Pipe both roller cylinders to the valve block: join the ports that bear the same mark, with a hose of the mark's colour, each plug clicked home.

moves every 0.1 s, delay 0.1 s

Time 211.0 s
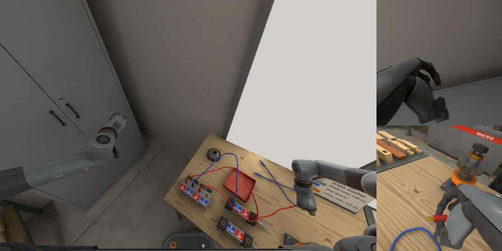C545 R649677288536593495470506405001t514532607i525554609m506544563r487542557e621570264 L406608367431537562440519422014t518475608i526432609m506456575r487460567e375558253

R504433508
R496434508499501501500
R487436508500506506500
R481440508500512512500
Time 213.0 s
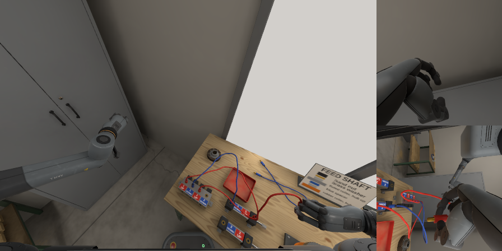C545 R597625276467562571406475479001t513532607i525554609m506544563r487542557e620516225 L406608368431537562440519422014t518475608i526432609m506456575r487460567e375558254

R466520479518523504500
R465526478516524502500t505512495i499489493
R464535477511526500500t505514494i499488492e520569526
R464544476506526499500t505515493i499486491m500500501e515586520
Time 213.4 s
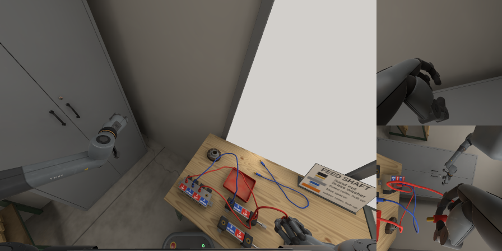C545 R582634268494541591404472506002t514532608i525555610m506545562r486543556e626528231 L406608368431538562440519422014t518475608i526432609m506456575r487460567e375558254

R468553477502521499500t505517492i499485490
R474557482500514499500t506518491i499483489
R482549488499507499500t506518491
R490536494
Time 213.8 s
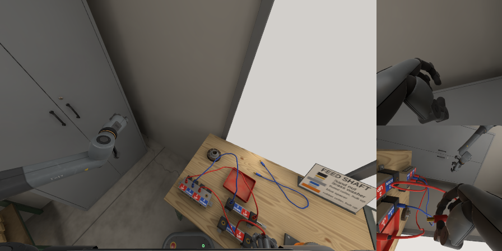C545 R570657259520537591409472531001t514532608i525554610m506545563r486543556e628566236 L406609367431538562440519422014t518475608i526432609m506456575r487460567e375558254

R496519498499500500500
R499506500
Rt506516492i499485490
Rt505512495i499489493m500500499
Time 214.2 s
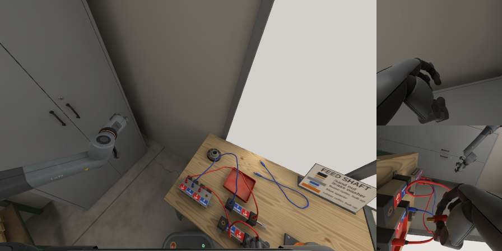C545 R569664258520538590409473532001t514532608i525554610m506545563r486543556e624576235 L406609367431538562440519422014t518475608i526432609m506456575r487460567e375558253

Rt504509497i499492495
Rt504509496
B496500495
Rt504510496i499491495m500500501 B485500482
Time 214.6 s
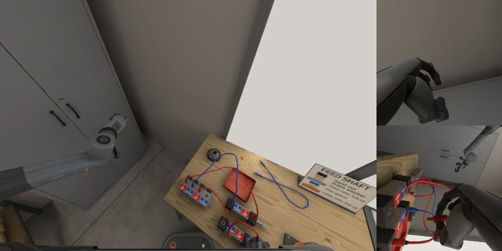C545 R569664258520538590409473532002t514532608i525554610m506545563r486543556e625576236 L406609367431538562440519422014t518475608i526432609m506456575r487460567e375558253

L501499499 B469501464
B456502447
Rt504511496i499490494 L503495492 B448503439
R501499494 B446503439
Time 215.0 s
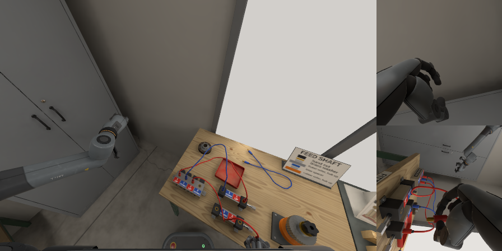C546 R569664257520538590409473532002t514532608i525554610m506545563r486543556e624576240 L407609367431538562440518422014t518475608i526432609m506456575r487460567e374558252

B451502446
Rt504512495i499489493 L497502503 B463502459
B478501475
L497504506
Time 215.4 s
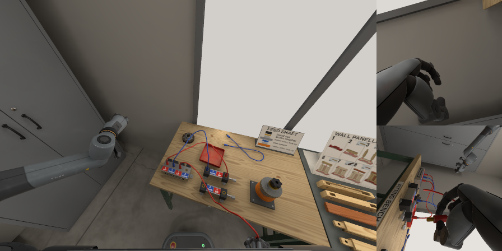C545 R569664259520537590409472532002t514532608i525554610m506545563r486543556e624576240 L407608368431537562440519422014t518475608i526432609m506456575r487460567e375559256

hold
hold
hold
hold
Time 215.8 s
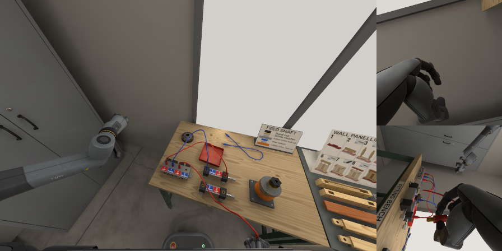C546 R569664257520538590409473532002t514532608i525554610m506545563r486543556e625576234 L407609367431538562440519422014t518475608i526432609m506456575r487460567e375558252

B500500500
hold
hold
R499493515
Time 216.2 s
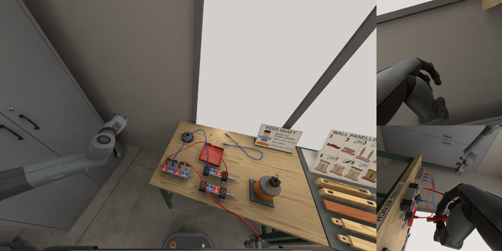C545 R569664258520538590409473532002t514532608i525554610m506545563r486543556e625576236 L407609368431537562440519422014t518475608i526432609m506456575r487460567e375558254

R498485529
R497485545
R497488557t505514494i499487492
R499491564t505515493i499486491e502484522
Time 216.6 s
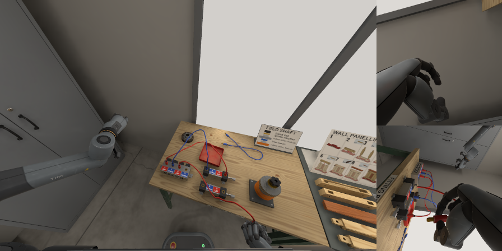C545 R568659273520538590409473532002t514532608i525554610m506545563r486543556e627570239 L407609368431537562440519422014t518475608i526432609m506456575r487460567e375558254

R501493565t506517492i499485490
R505491564t506518491i499484489
R509486561t506519491i499483488
R514477556
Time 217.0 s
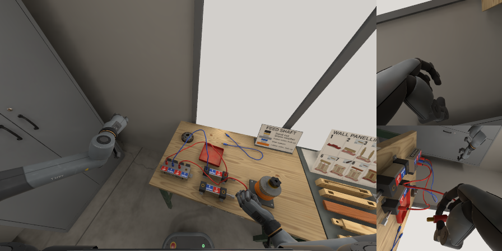C546 R570655300520538590409473532001t514532608i525554610m506545563r486543556e627564247 L407609367431538562440519422014t518475608i526432609m506456575r487460567e375558253

R518469552
R519463549t506517492i499484489
R517459547
R515457546t507518491i499483488
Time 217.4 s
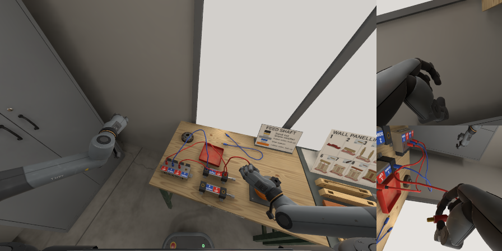C545 R577641323520538590409472532001t513532608i525554610m506545563r486543556e628551249 L407609368431537562440519422014t518475608i526432609m506456575r487460567e375558254

R513457546
R510458548
R506460550
R500461551501501500500t507517492i499484489
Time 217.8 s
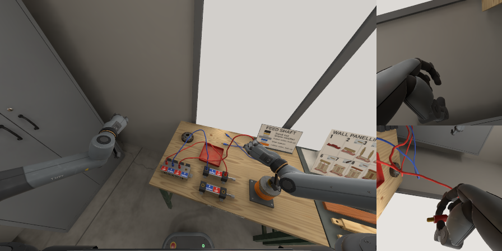C545 R582622344520538590409472532001t513532608i525554610m506545563r486543556e628539247 L407609368431537562440519422014t518475608i526432609m506456575r487460567e375558254

R492465551501502500500e496496518
R474479545500506500500t507518491i499483488
R457495535500510500500
R447514515500512500500
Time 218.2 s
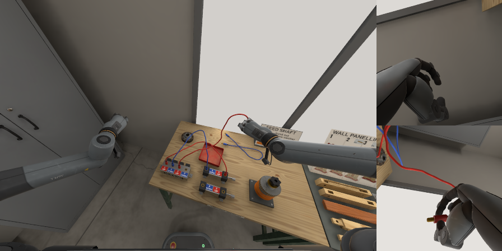C545 R575610365525537589412472537001t513532608i525554610m506545564r486543556e626538256 L406609368431537562440519422014t518475608i526432609m506456575r487460567e375558254

R446527496500512500500
R453535477500513500500
R463536463500514500500t506517492i499484489
R475534452500513500500t505512495i499488493m500500499
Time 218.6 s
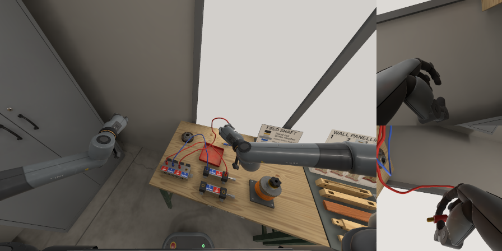C546 R555622361542537583420472553001t513532608i525554610m506545564r486543556e619552274 L407609367431538562440519422014t518475608i526432609m506456575r487460567e376558253

R485532446500512500500t505509496i499491494e487537507
R493531444500512500500
R498531445500511500500t505511495i499489493
R502534446500510500500t505513494i499488492m500500501
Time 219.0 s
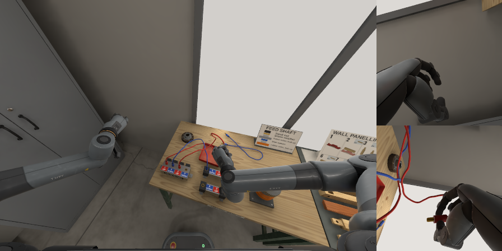C545 R549636338556538574431472567002t514532608i525554610m506545563r486543556e613569278 L407609368431537562440519422014t518475608i526432609m506456575r487460567e375558254

R504536447501509500500t505514494i499487492
R507541451501507500500t505515493i499486491
R508543457500505500500e492535475
R506538467500503500500t505516493e493528476
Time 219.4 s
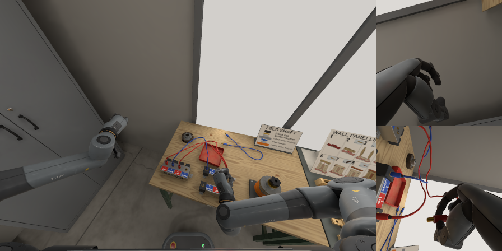C545 R551653316564537567439472574001t514532608i525554610m506545564r486543556e609585271 L407609368431538562440519422014t518475608i526432609m506456575r487460567e375558254

R504529478t506517492i499485490
R502516490i499484489
hold
hold
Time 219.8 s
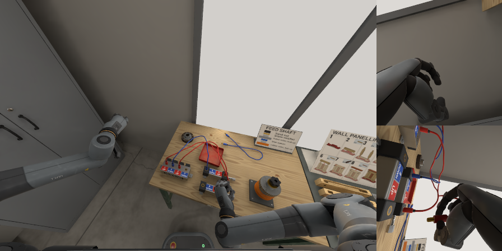C545 R553664308566537566441472575001t514532608i525554610m506545564r486543556e607594264 L407609368431537562440519422014t518475608i526432609m506456575r487460567e375558254

Rt506515493i499486491
R501500500t505511496i499490494m500500499
Rt504510496
Ri499491494
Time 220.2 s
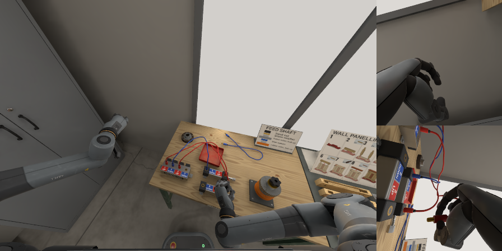C545 R553664308566537566441472575001t514532608i525554610m506545563r486543556e607594264 L407609368431537562440519422014t518475608i526432609m506456575r487460567e375558254

hold
hold
R500501500501497502500
R500503500502494505500
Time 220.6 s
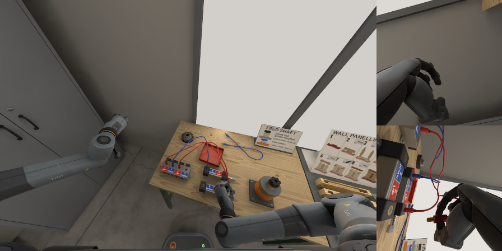C545 R553664308565537566440471575001t514532608i525555610m506545563r486543556e607594264 L407609367431538562440519422014t518475608i526432609m506456575r487460567e375558253

R500507499502491509500
R500510499503489511500
R500513500503489511500
R500517500502490510500
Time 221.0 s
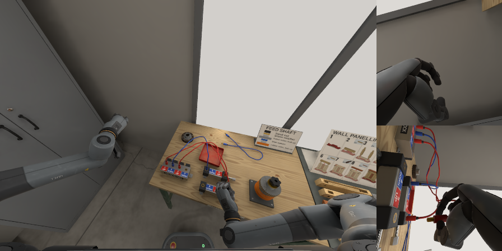C545 R552667308550542576435460565001t514532608i525555610m506545563r486543556e609592263 L407609368431537562440519422014t518475608i526432609m506456575r487460567e375558254

R499517500501493507500
R499514500
R500508500
hold
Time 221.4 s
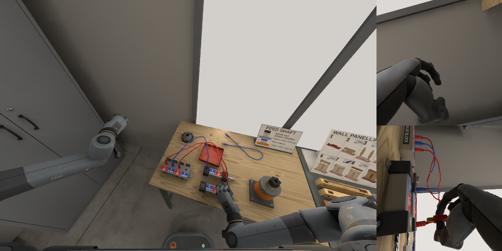C545 R552674308540545580434454559001t514532608i525555610m506545563r486543556e608594262 L407609368431538562440519422014t518475608i526432609m506456575r487460567e375558254

R500500500
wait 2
R500500500
R500502501
R501504501t504509497i499491495m500500501
R501505501
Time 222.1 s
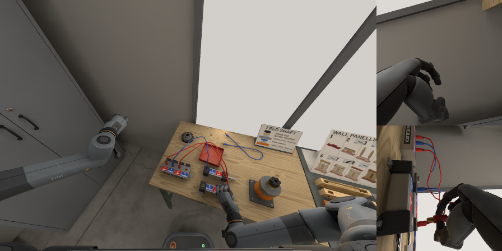C545 R552675309540545580434454559001t514532608i525555610m506545563r486543556e608594262 L407609368431537562440519422014t518475608i526432609m506456575r487460567e375558254

R501506501
R500506500
R500505499
R500505499e496503503
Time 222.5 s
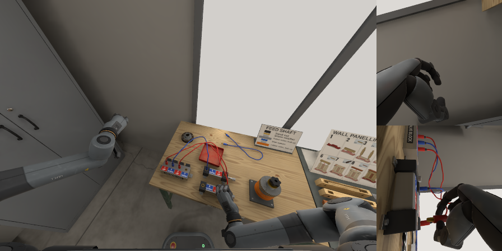C545 R552677309540545580434454559002t514532608i525555610m506545564r486543556e607595261 L407609368431538562440519422014t518475608i526432609m506456575r487460567e375558254

R500506500
R499506500
R500505499t504510496i499490494
R500504499
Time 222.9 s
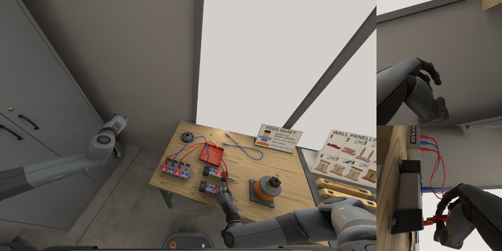C545 R552680309540545580434454559002t514532608i525555610m506545564r486543556e605597262 L407609367431538562440519422014t518475608i526432609m506456575r487460567e375558253

R500504499
R500504500
R499502499
R499501498
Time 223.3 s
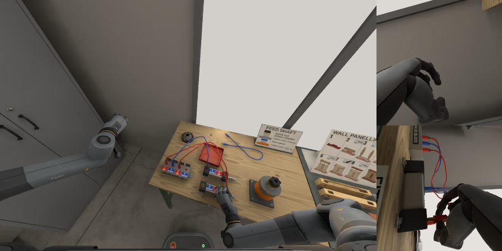C545 R552682309540545580434454559002t514532608i525555610m506545564r486543556e604598262 L407609368431537562440519422014t518475608i526432609m506456575r487460567e375558254

R500501497
R500501496t504511496
R499502497t505512495i499488493
R499503498t505514494i499487492
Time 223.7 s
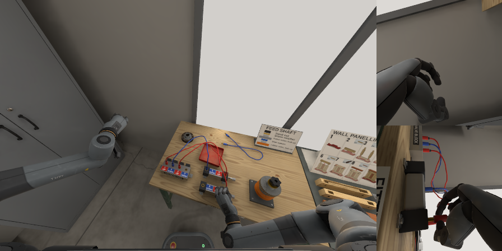C545 R552682308540545580434454559002t514532608i525555610m506545564r486543556e604598261 L407609367431538562440519422014t518475608i526432609m506456575r487460567e375558253

R499503498t505515492i499485490
R499503496t506516492i499484489
R499503496
R499504496t506516492
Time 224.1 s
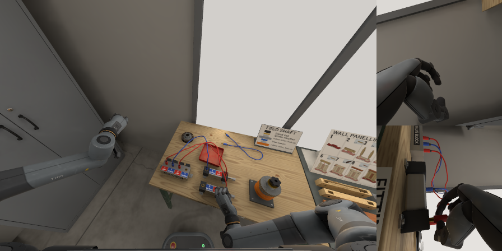C545 R551682308540544580434454559001t513533608i525555610m506545564r486543556e604599261 L407609367431537562440519422014t518475608i526432609m506456575r487460567e375558253

R499504497
R499504497
R499503498
hold
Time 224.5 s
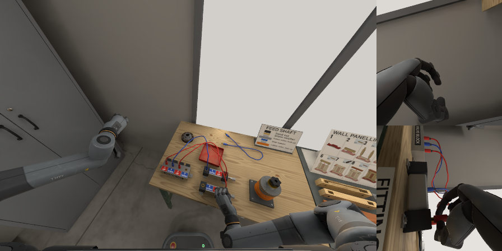C545 R552683308540544580434454559001t513533608i525555610m506545564r486543556e603600261 L407609367431538562440519422014t518475608i526432609m506456575r487460567e375558253

hold
R500501497i499485490
R500501498t505510495i499492493m500499503r500499503
R500500498t504501498i500503497m500498507r500497506
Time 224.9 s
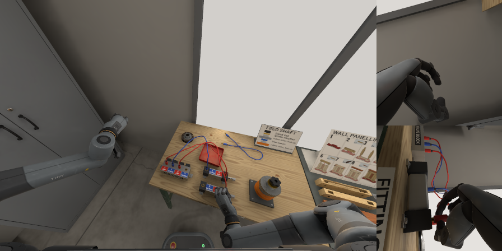C545 R552683308540544580434454559001t513533608i525555610m506545564r486543556e603600261 L407609368431538562440519422014t518475608i526432609m506456575r487460567e375558253

Rt504496500i501509498m500500507r500499507
R499499498t504495500i501509499m500499508r500498508
R499498499t503495500i501507500m500500506r500500508
R502494500t501498500i500503501r500499505
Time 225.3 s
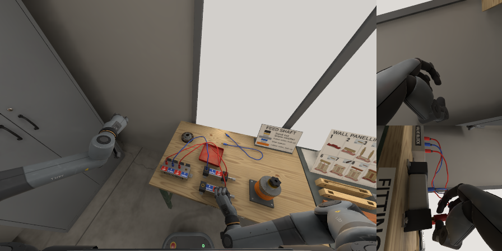C545 R551683307540545580434454559007t517530608i525562608m506544571r487541564e603599261 L407609368431537562440519422014t518475608i526432609m506456575r487460567e375558254

R503490500i500499500r500500501
R504488501i500499500
R504487501
R503491500r500500499
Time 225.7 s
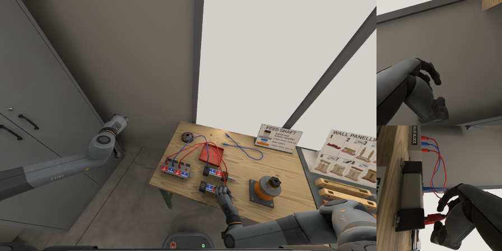C545 R552680307540545580434454559010t518528608i526564609m506544575r487540568e606597261 L407609367431537562440519422014t518475608i526432609m506456575r487460567e375558253

hold
hold
hold
R500501501t500501499i500499499
R500501504t500505498i500495498m500500498r500500498
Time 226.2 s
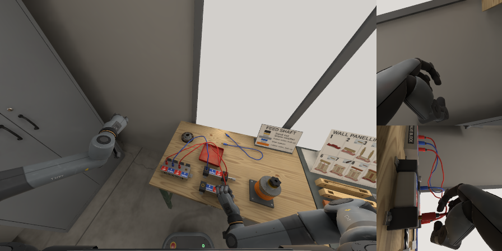C545 R553677307540545580434454559009t518528608i526564609m506544575r487540567e608595261 L407609368431538562440519422014t518475608i526432609m506456575r487460567e375558254

R500501505t500501499i500499499m500500499r500500499
R500501506t500505499i500496499m500500498r500500498e497500505
R500501505t499498501i500501501m500500501r500500501e497500505
Rt499500500i500499500m500500501
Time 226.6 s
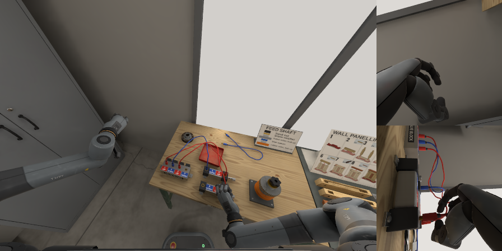C545 R553678309540545580434454559005t518531607i525562608m506544574r487540565e607595262 L407609368431537562440519422014t518475608i526432609m506456575r487460567e375558254

Rt499498501i500502501
Rt500503501i500497501
Rt500504501
Rt500505500i499496500
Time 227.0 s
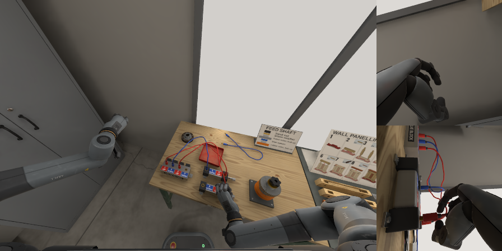C545 R553678310540545580434454559005t517531607i525562608m506544574r487540566e607595263 L407609368431537562440519422014t518475608i526432609m506456575r487460567e375558254

Rt500504500i499495500
Rt500498500i499495500
Rt501500499i500499499
Rt502505497i500495497m500500499r500500499
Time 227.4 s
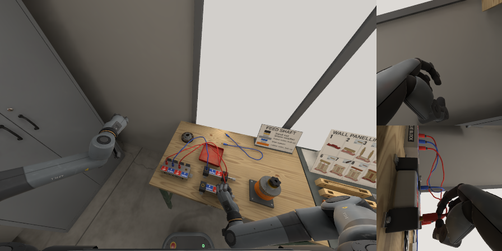C545 R553678310540545580434454559000t516533608i525556610m506544574r487540566e607595263 L407609368431537562440519422014t518475608i526432609m506456575r487460567e375558254

Rt502511495i499491494m500500497r500500497
R500501500t501509496i499492496
R500503498t502508497m500500497r500500497
R500505496t502509497i499492496m500500497r500500497
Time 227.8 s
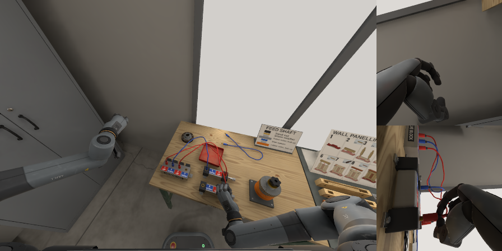C545 R553678310540545580434454559000t516537606i525555608m506544571r487540564e607595263 L407609368431537562440519422014t518475608i526432609m506456575r487460567e375558254

R501506495t503510496i499490495m500500497
R502507495m500500497r500500497
R502508496i499489494m500500497r500500497
R502510496m500500497
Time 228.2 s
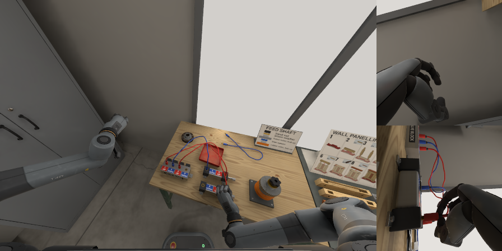C545 R553679309540544580434454559000t515538606i525555608m506544568r487540561e606596262 L407609368431537562440519422014t518475608i526432609m506456575r487460567e376558254

R503511497m500500497r500501497
R503511498
R503510497t504509496m500500497
Rr500501499
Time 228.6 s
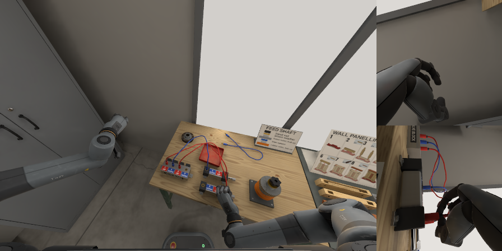C545 R554681309540544580434453559000t515539605i525556609m506545565r487541557e606597262 L407609368431538562440519422014t518475608i526432609m506456575r487460567e376558254

hold
hold
R502504498r500501500
R501500499t504503499i499493496m500500502r500500502
R501497499t503494501i500503499m500500506r500499505
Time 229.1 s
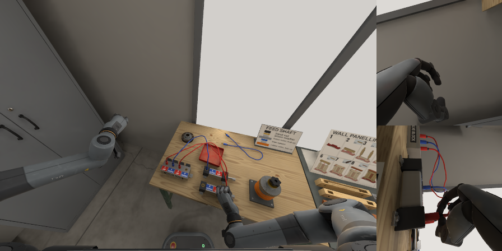C545 R554681309540545580434453559000t514540606i525556609m506545564r487542557e606597262 L407609368431538562440519422014t518475608i526432609m506456575r487460567e376558254

R500495500t502487503i501511500m500499510r500498508
R500494501t502486501i501512500m500500510r500499505
R499495500t501488501m500500508r500499505
R497494495t500495500m500501506
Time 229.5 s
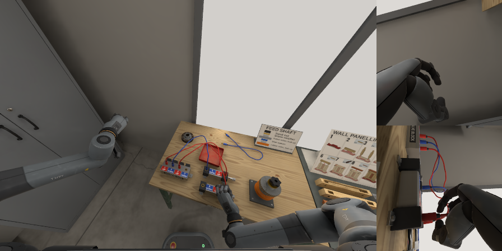C545 R553679309540545580434454559008t517529608i526564609m506543572r487541564e607596261 L407609368431537562440519422014t518475608i526432609m506456575r487460567e375558253

R493490489t500499500i500501500
R488479479i500499500m500500501r500500501e504497499
R484467471i500499500m500500498e507494498
R485454472e512488496
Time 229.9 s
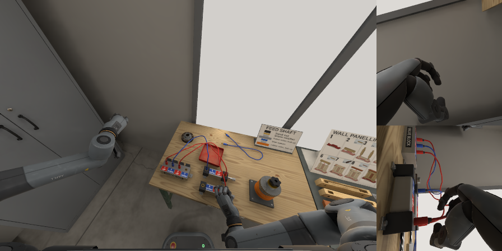C545 R550673303540545580434454559015t517525608i526568609m506544578r487540566e608594261 L407609367431538562440519422014t518475608i526432609m506456575r487460567e375558253

R492446480501500500500m500500498e516480497
R508446499504500503500e521469499
R523451519508499507500e525458500
R532461532508493513500
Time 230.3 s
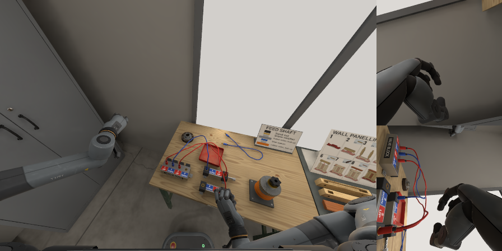C545 R548652296539544581435452558015t517525608i526567609m506544575r487540566e616585260 L407609368431537562440519422014t518475608i526432609m506456575r487460567e376558254

R535470537506486519500
R534477538502481520500
R530482538497479518500
R527485539492479515500
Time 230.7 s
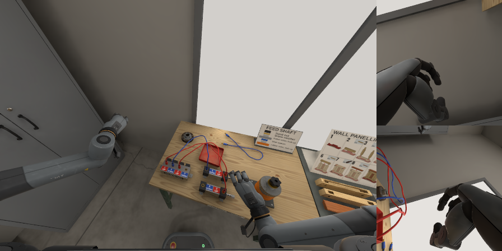C545 R561637311513545589440432543015t517525608i526567609m506544575r487540566e626560257 L406609367431537562440519422014t518475608i526432609m506456575r487460567e375558253

R524487540487479513500
R521489541482482512500
R518490543478486510500
R515491544475491508500
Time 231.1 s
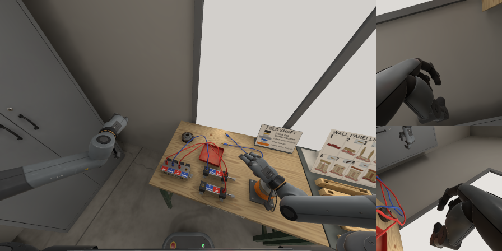C545 R570632328477559577443427538015t517525608i526567609m506544575r487540566e628544252 L407609368431537562440519422014t518475608i526432609m506456575r487460567e375558254

R512492542474495507500e496490512
R508493534478499506500
R505495525484502504500
R502498512492502502500
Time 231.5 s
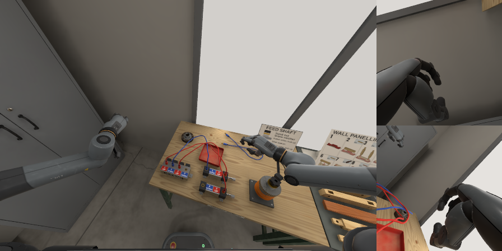C545 R575629345463578550446438557015t517525608i526567609m506544575r487540566e626539256 L407609367431537562440519422014t518475608i526432609m506456575r487460567e375558253

hold
hold
hold
R500500500
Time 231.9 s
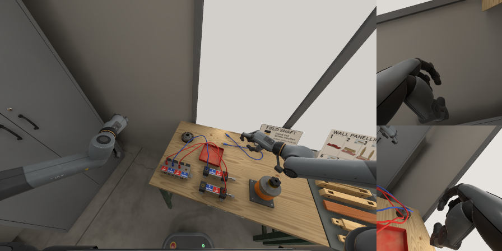C545 R576629348462581545448441562015t517525608i526567609m506544575r487540566e626539257 L407609368431537562440519422014t518475608i526432609m506456575r487460567e375558254

R500500501
R497501504499499500500
R493503510498498499500
R489505517497497497500e497510513
